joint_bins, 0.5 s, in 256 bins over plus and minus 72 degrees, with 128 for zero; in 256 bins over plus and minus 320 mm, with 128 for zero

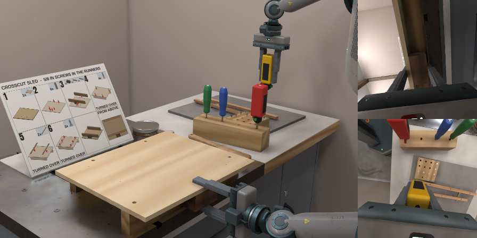R joints 59 107 -84 108 -88 64 -59, 302 -684 203, 2 2 -100, 86 -51 0, 42. L joints -23 -8 -12 98 -69 25 145, 464 -29 42, 85 -53 0, 0 0 -100, 60. Torso joints 912. Base. Camera 310 1064 624, 18 -93 -32, -98 -19 1

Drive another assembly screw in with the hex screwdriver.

127 126 126 128 126 125 129 63 128 128 128 128 128 128 128 40 128 128 128 128
